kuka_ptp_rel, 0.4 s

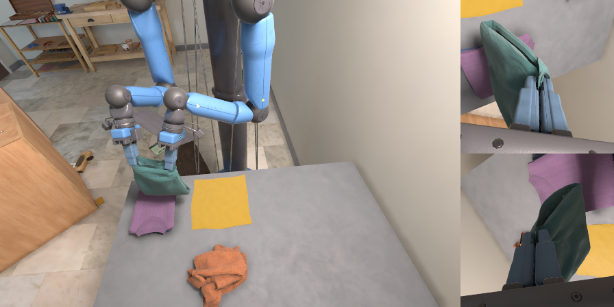R joints -16 -6 130 9 -94 -91, 450 -78 1087, 43 29 -86, -82 -26 -50, 6. L joints -38 -9 132 -19 -98 -44, 408 54 1087, 51 2 -86, 83 26 50, 6. Torso joints 837. Base. Camera 704 490 1643, -57 -36 -73, -48 88 -6

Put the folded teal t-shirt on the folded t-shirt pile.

R: PTP_REL {A1 1.83, A2 0.03, A3 -0.46, A4 1.30, A5 0.17, A6 -1.32}
R: GRIP(5.9)
L: PTP_REL {A1 -0.93, A2 1.27, A3 -1.28, A4 -0.62, A5 -0.58, A6 0.50}
L: GRIP(6.9)
SET_base({forward 0.4, left 0.7, turn_left -0.05})
